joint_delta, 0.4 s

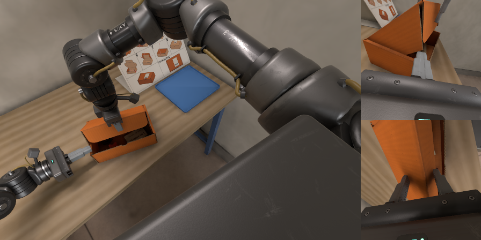R joints 99 1 -116 88 -64 1 96, 545 -35 157, 14 -1 -99, -98 14 -14, 53. L joints 61 39 -112 80 18 38 -118, 531 104 95, 12 -98 -16, -99 -12 0, 0. Torso joints 803. Base. Camera 110 -38 688, 49 -30 -82, -53 -85 0

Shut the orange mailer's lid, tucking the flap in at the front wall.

R496498496490501507491499 L482491507471510514499500 B500500500
